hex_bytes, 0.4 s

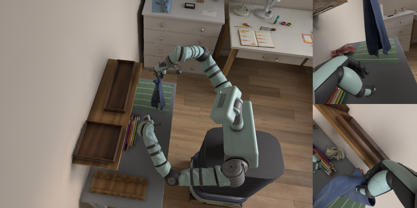R 50 1005 849, -2 100 -3, -100 -2 5, 0, tips 14 28 105, 17 40 105, 4 37 105. L 23 1235 691, 41 88 22, 45 1 -89, 29, tips 13 -19 104, 18 -60 106, 3 -61 105. Base. Camera 2111, 3 83 55, 100 -4 0

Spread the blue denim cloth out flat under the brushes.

800800800800800800FFF80080080080080080080080080093574782D9D7A335D59CE800800800800800800800800800800800800
